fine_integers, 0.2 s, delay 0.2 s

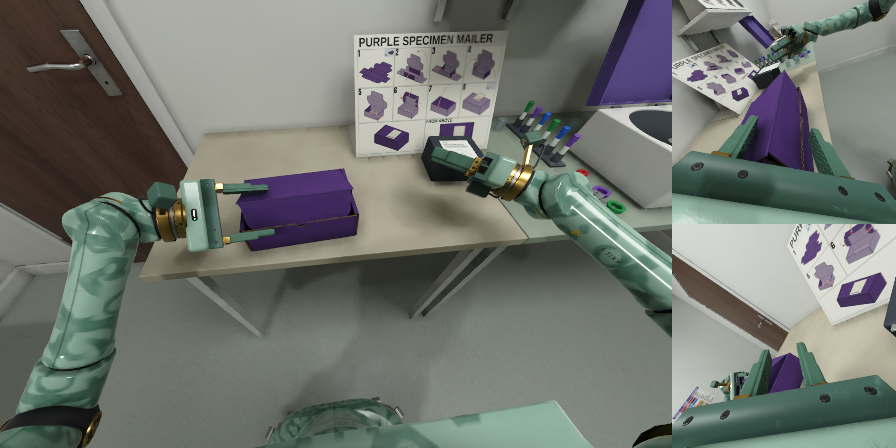R 573 -266 143, 66 76 1, 57 -48 -66, 35. L 493 90 111, 26 -93 -27, -81 -6 -58, 70. Base. Head -7 52. Camera 208 -9 420, 61 -7 -79, -12 -99 0
57318,-26576,14281,-16921,-1101,-12058,3549,49306,8969,11108,12673,-18468,16005,7042,0,0,0,-1195,9082

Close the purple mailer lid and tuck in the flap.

56658,-29827,12783,-16421,2519,-11520,3549,48203,9822,10706,14388,-16839,13382,7020,-1,2,1,-1189,9080
